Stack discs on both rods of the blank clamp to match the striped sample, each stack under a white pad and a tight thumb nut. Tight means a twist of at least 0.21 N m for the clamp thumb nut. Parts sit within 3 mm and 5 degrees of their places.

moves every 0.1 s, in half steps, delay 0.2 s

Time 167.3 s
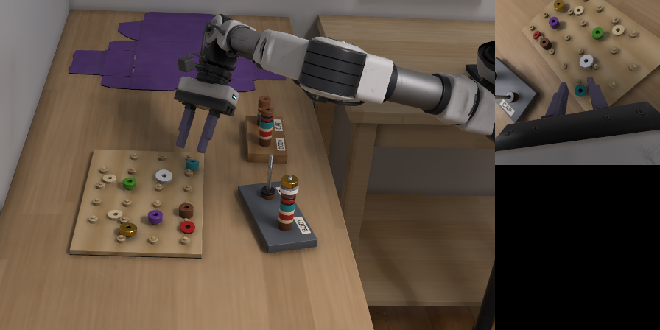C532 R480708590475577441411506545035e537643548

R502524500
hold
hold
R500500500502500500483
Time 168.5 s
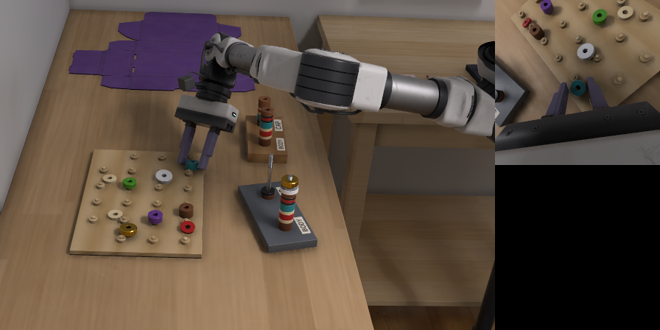C532 R480717590477578441411507545026e535647548

hold
R500496500
R500482500500500500504
R500464500
R500456500
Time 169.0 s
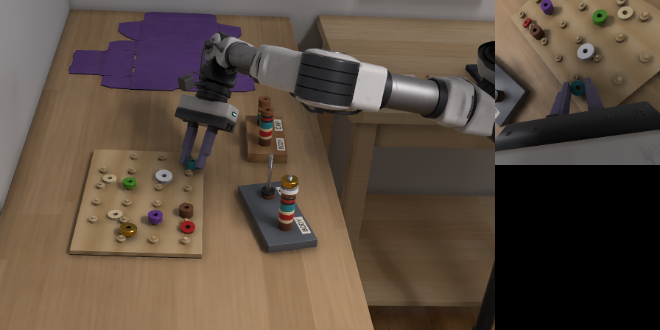C532 R480716590477578441411507545025e535647548

R500458500
R500474500
hold
R500498500
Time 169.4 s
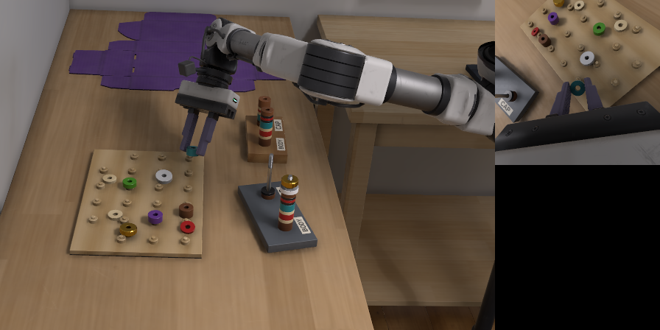C532 R480708590476578442411507545025e537643548

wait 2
R506480494502504500500
R512456486504510498500
R527434475508522498500
R539428465510532496500
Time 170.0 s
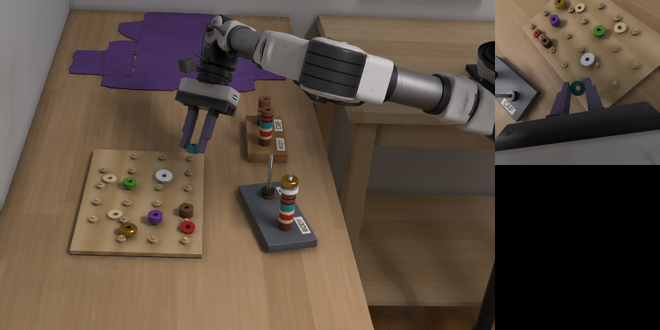C532 R481705589475578442412506546025e539640545

R548438458510538496500e565466404
R550454458510538494500e562502396
R550474458510538492500e560522398
R550486456510538492500
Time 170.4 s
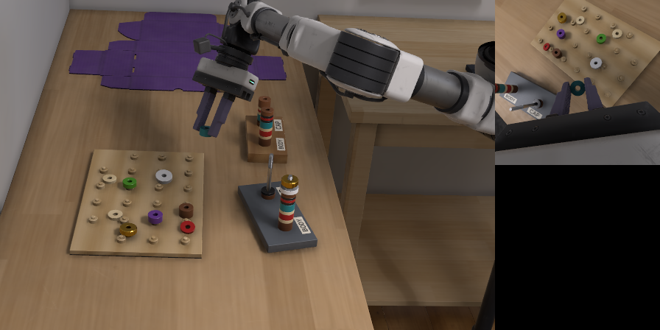C532 R489692583465582454424504565025e551634527

R552494456510540492500
R554500456510540490500
R554504458510538490500
R551504460508536490500
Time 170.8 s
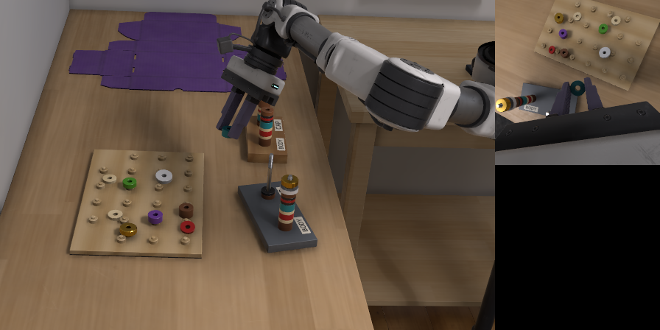C532 R498690575460586468442503581025e561636513

R543502467506530492500
R531502475504522494500
R514502486504512496500
R504502496502504498500
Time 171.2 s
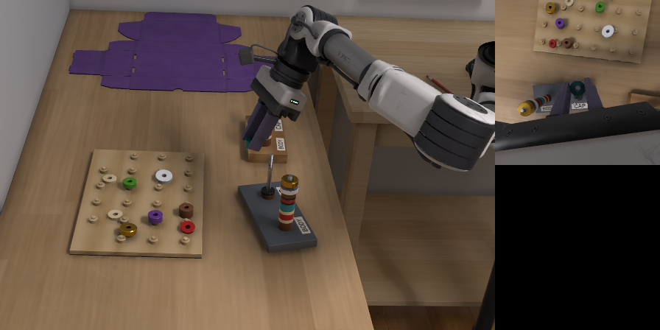C532 R509690567459590484466501594025e579644497

R500500500
hold
hold
R514502504
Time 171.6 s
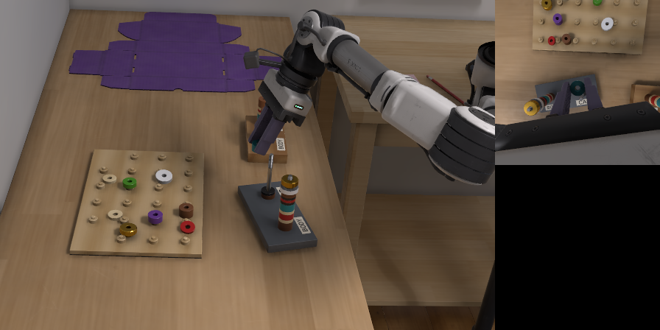C532 R510691566460591487469500595025e580644496

R526504509
R532508509
R526510507
R516514505
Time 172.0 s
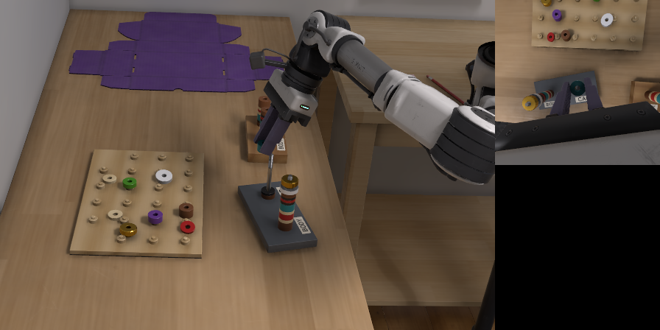C532 R514691567460590487469500595025e581644496

R506516502
R500524502
R500532500
R500548500
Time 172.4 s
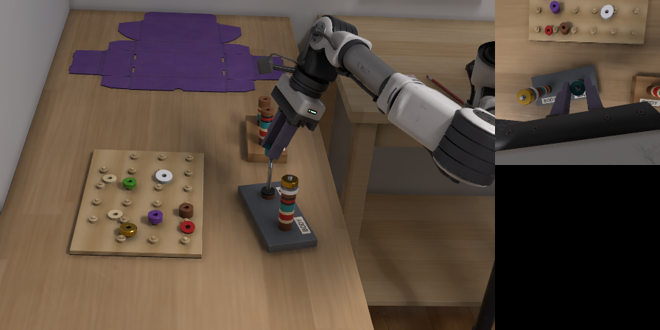C532 R516694567460591487469500595025e582645495

R500562500
R500570502
R500568500
R500548500
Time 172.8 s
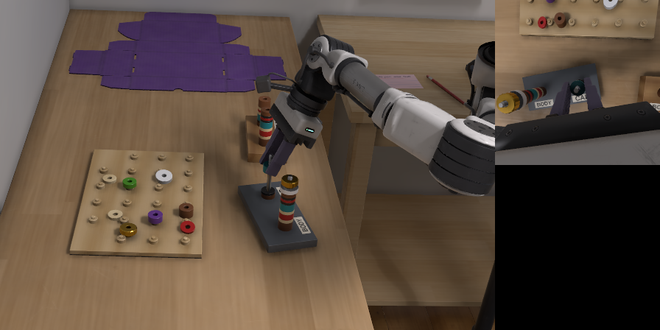C532 R516704567460591487469500595025e580649495

R500526500500500500514
R500508502500500500510
hold
R500500500
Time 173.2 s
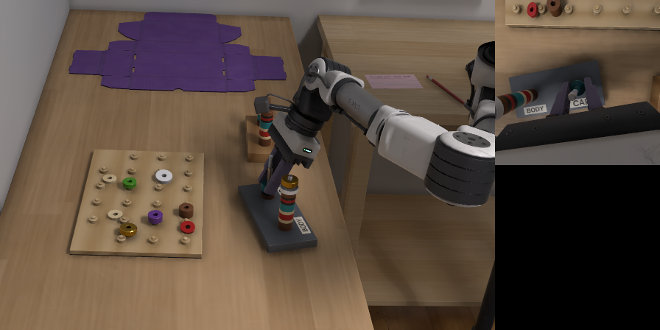C532 R516713567460590487469500595025e579653494

hold
hold
hold
hold
R500480500
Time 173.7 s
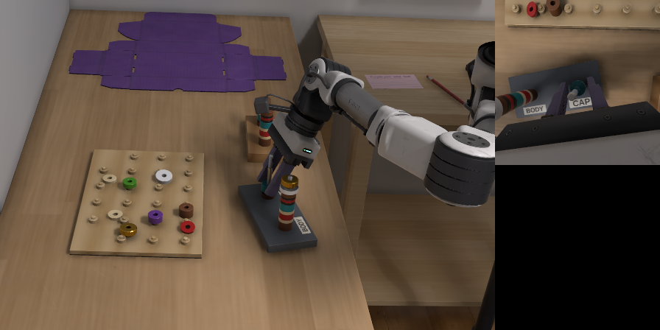C532 R516713567460591487469500595035e579653494

R500458500
R500426500
R498408498
R496394498
R492396496500502500500
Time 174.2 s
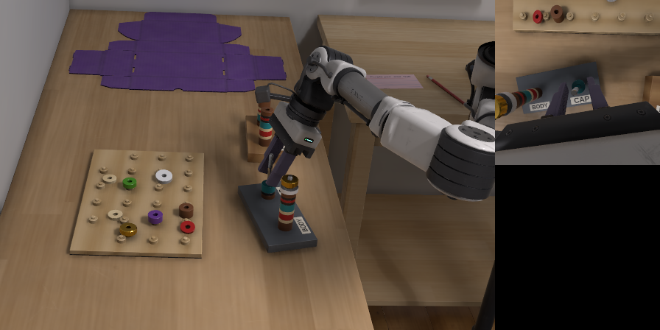C532 R516705567460591487469500595035e580650495

R466414491500506500500
R435442482500512500500
R407472477500516500500
R397492472500518500500
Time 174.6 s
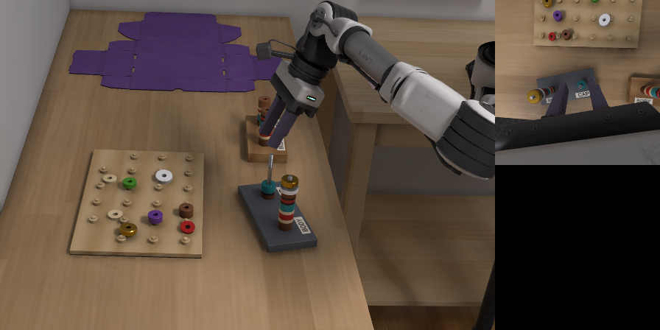C532 R512684566459591488471500596035e581641497

R395504472500520500500
R393510470500520502500e460534513
R393518472500520502500
R397526472500518502500
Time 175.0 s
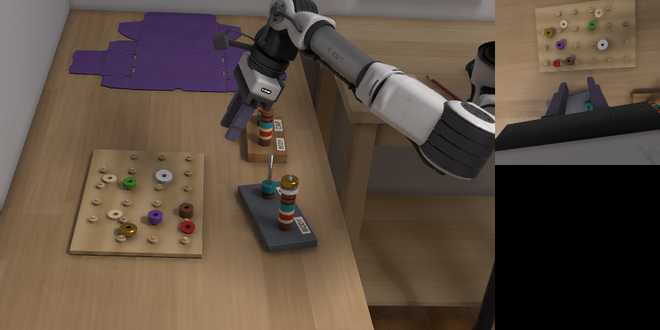C532 R494682561459591493482500598035e576644498

R399536474500518502500
R403546475500518502500
R407558477498518502500
R413566477498516502500
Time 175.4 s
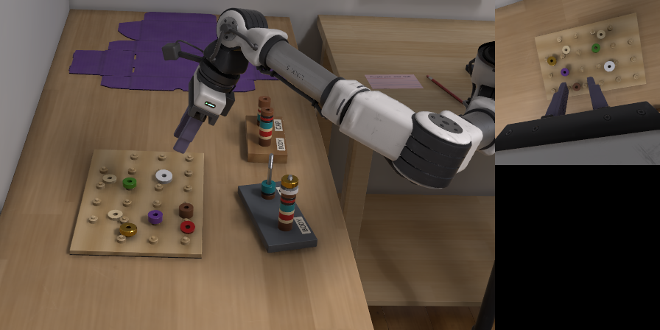C532 R471687555458591499497499600035e565653503

R421572479500514502500
R429574481500512502500
R446564486500510502500
R462546491500508502500
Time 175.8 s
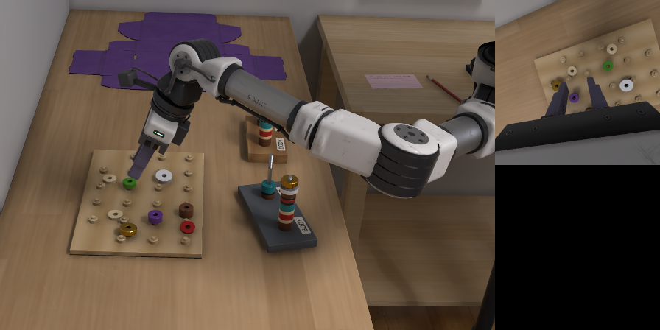C532 R455700550459591503507500600035e557661508

R480524493
hold
hold
hold
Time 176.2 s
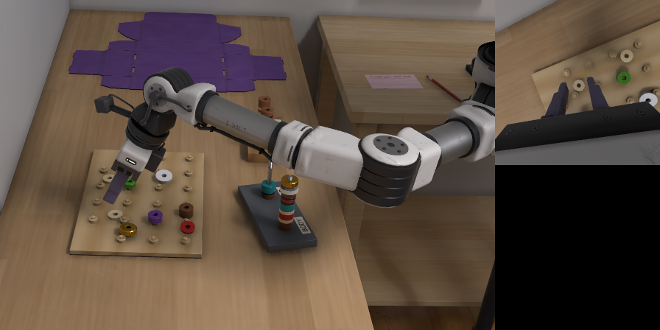C532 R448708548458591505512500599035e555665510

hold
R500512500
R498526500
R500540498
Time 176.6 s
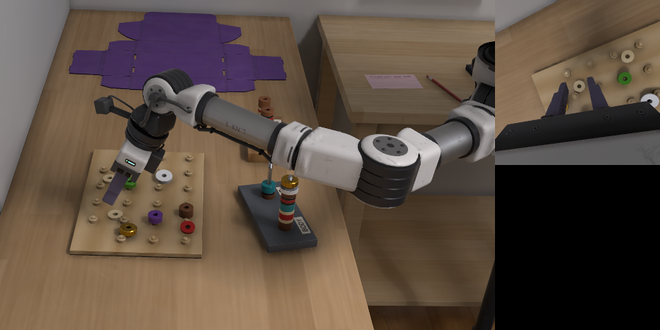C532 R448708548458591505512500599035e555665510

R500546498
R500540500
R500526500
R500514500
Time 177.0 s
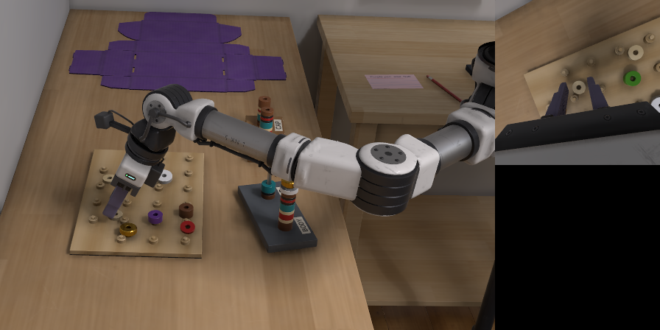C532 R448717548458591505512500599035e555669509

hold
hold
R500500500498500500483
hold
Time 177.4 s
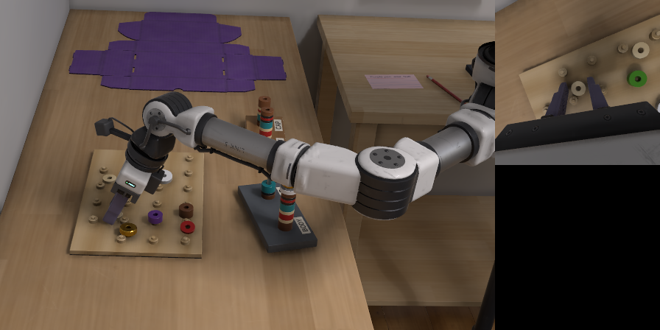C532 R448718548458591505512500599035e555670509

hold
hold
hold
hold
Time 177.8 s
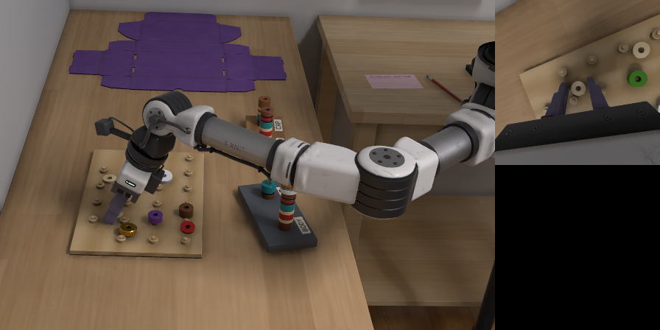C532 R448718548458591504512501599025e555670509

R500498500
R500482500
R500464500
R500454500
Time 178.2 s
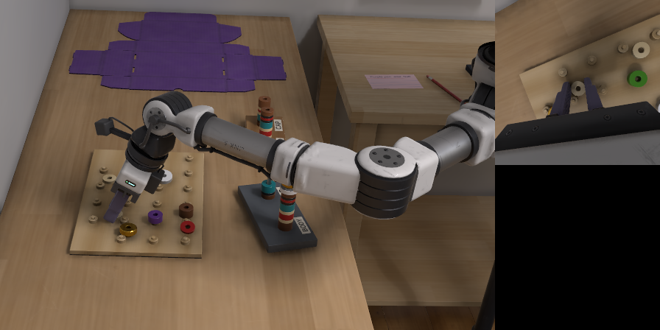C532 R448718548458591504512501599025e555670509

R500458500
R498474500
hold
hold
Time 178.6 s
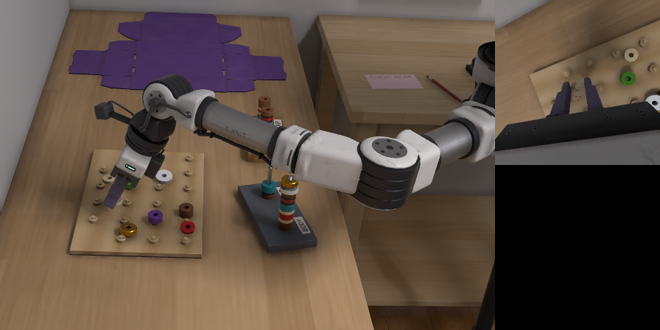C532 R448709548458591504512501599025e555665510

hold
R518486505500496500500
R538468509500494500500
R561446516500488500500
R577436521502484498500
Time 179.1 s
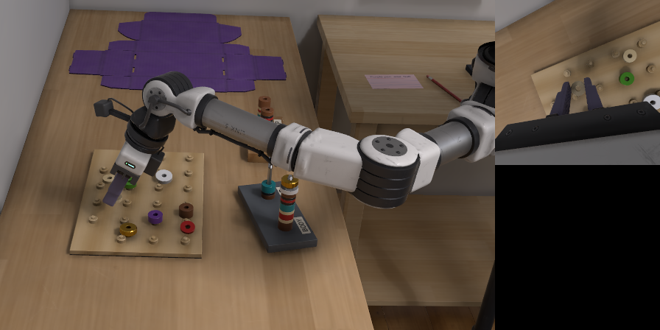C532 R449709548458591504511501599025e555665509

R591436525502482498500
R601444528500480498500e545462472
R607458528500478498500
R609470530500478498500
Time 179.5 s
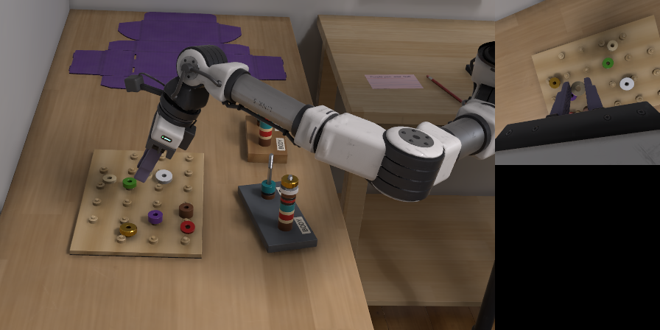C532 R465696553457590500500500600025e565656502

R613486530500478498500
R615494532500478498500
R615500530500478498500
R609502530500478498500
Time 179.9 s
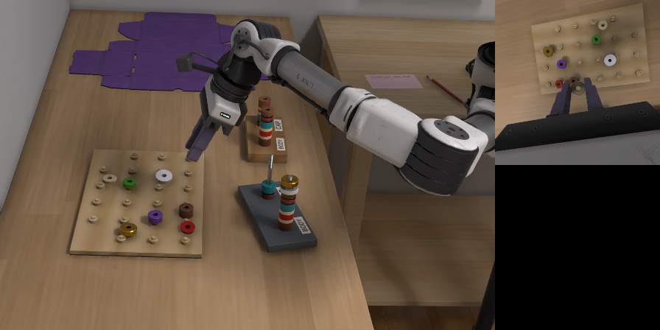C532 R487690559458590493484500599025e574650498

R589504523500482498500
R565502518500486498500
R536502509
hold
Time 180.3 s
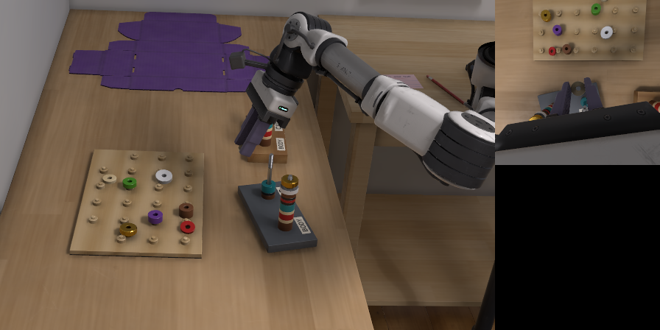C532 R505691564459590488472500596025e579646496

hold
hold
R512502504
R526504509
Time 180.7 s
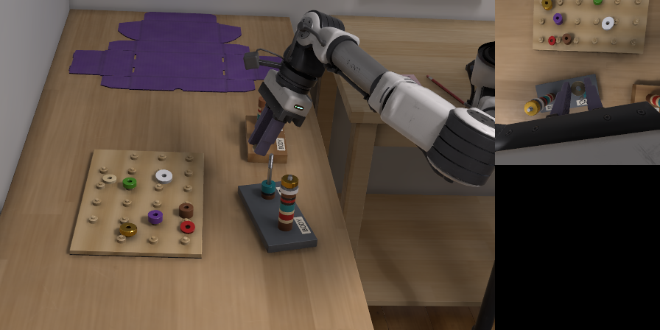C532 R510691565460591486469501595025e580645496

R530506509
R524508507
R514512504
R506518502
